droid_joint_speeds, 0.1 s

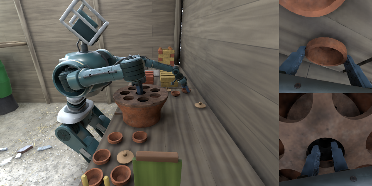R joints 102 16 -93 116 -86 88 -65, 342 -4 167, 11 -2 -99, 27 96 1, 24. L joints 83 34 -105 38 89 -45 24, 708 413 34, 49 12 -86, -25 97 0, 77. Torso joints 299. Base. Camera 429 -852 527, -10 92 -38, 99 9 -5

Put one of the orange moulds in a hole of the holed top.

[0.00, 0.01, 0.00, 0.01, 0.00, 0.00, 0.01, 0.79, 0.11, 0.08, 0.00, 0.16, -0.06, -0.09, 0.08, 0.39, 0.000, 0.000, 0.000, 0.00]
